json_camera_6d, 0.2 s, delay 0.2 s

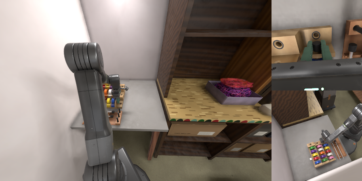R -155 95 817, 1 80 60, -3 60 -80, 20. Base. Camera 619, 0 -80 -60
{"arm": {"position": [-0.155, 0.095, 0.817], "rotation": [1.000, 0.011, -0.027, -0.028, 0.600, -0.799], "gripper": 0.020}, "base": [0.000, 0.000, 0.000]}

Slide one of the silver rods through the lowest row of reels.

{"arm": {"position": [-0.156, 0.095, 0.817], "rotation": [1.000, 0.012, -0.025, -0.027, 0.600, -0.799], "gripper": 0.032}, "base": [0.000, 0.000, 0.000]}
